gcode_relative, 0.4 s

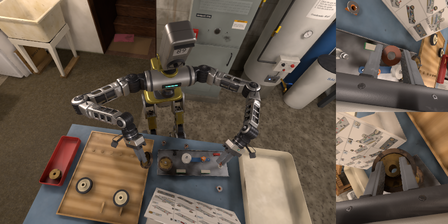R 494 -236 198, 67 23 -70, -54 -50 -68, 26. L 580 152 153, 37 -66 -65, -20 -74 64, 32. Base. Camera 776 -221 1014, -53 17 -83, 23 97 5

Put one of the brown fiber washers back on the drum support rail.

T1 G91 G1 X-29.4 Y-89.9 Z-16.4 A-12.3 B2.9 C-2.8 S16.1
T2 G91 G1 X-1.8 Y17.4 Z-23.3 A16.3 B-1.2 C-0.6 S19.9
